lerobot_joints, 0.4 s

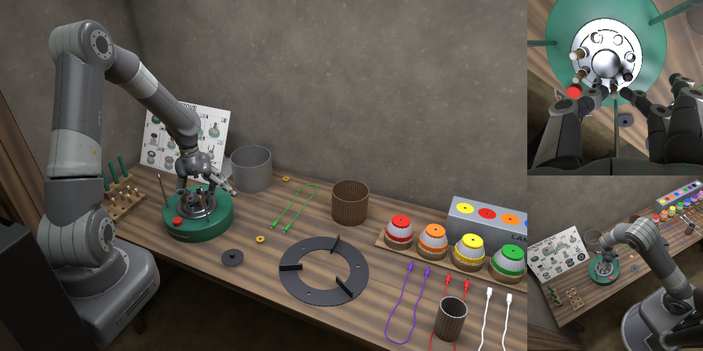R joints -27 36 -17 113 8 38 34, 545 106 927, 1 -1 -100, 71 -71 2, 18, tips 0 -23 176, 30 98 175, 0 18 178, -30 110 169. Torso joints 834. Base. Camera -260 -648 1764, 69 43 -58, 47 -88 -8
{"j1.pos": -27.3, "j2.pos": 35.9, "j3.pos": -17.3, "j4.pos": 113.3, "j5.pos": 7.6, "j6.pos": 38.0, "j7.pos": 33.7, "grip.pos": 12, "thumb_x.pos": 0.0, "thumb_y.pos": -23.2, "thumb_z.pos": 175.8, "index_x.pos": 30.3, "index_y.pos": 97.7, "index_z.pos": 175.3, "middle_x.pos": 0.0, "middle_y.pos": 18.2, "middle_z.pos": 177.9, "ring_x.pos": -30.3, "ring_y.pos": 109.7, "ring_z.pos": 169.1, "t1.pos": 833.7, "forward.pos": 0.0, "left.pos": 0.0, "turn_left.pos": 0.0}

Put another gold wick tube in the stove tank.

{"j1.pos": -27.8, "j2.pos": 34.4, "j3.pos": -18.0, "j4.pos": 113.5, "j5.pos": 6.6, "j6.pos": 39.5, "j7.pos": 33.8, "grip.pos": 22, "thumb_x.pos": 0.0, "thumb_y.pos": -30.5, "thumb_z.pos": 175.9, "index_x.pos": 30.3, "index_y.pos": 120.8, "index_z.pos": 160.4, "middle_x.pos": 0.0, "middle_y.pos": 28.1, "middle_z.pos": 178.4, "ring_x.pos": -30.3, "ring_y.pos": 123.6, "ring_z.pos": 157.4, "t1.pos": 833.8, "forward.pos": 0.0, "left.pos": 0.0, "turn_left.pos": 0.0}
